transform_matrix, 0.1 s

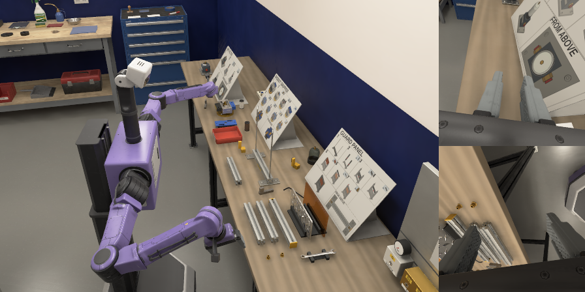R 416 -418 117, 33 29 -90, -94 -2 -34, 94. L 375 895 115, 2 89 -46, 100 -3 -1, 28. Base. Camera 365 -1338 1138, 2 84 -54, 100 -4 -2
right matrix: 0.112 -0.939 0.325 0.416 -0.958 -0.015 0.288 -0.418 -0.265 -0.344 -0.901 0.117; gripper: 0.094
left matrix: 0.021 1.000 0.021 0.375 0.457 -0.029 0.889 0.895 0.889 -0.009 -0.458 0.115; gripper: 0.028
base: 0.000 0.000 0.000

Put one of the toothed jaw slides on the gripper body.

right matrix: 0.111 -0.940 0.324 0.417 -0.958 -0.015 0.286 -0.419 -0.264 -0.342 -0.902 0.116
left matrix: 0.054 0.995 0.083 0.344 0.531 -0.099 0.842 0.928 0.846 -0.002 -0.533 0.087
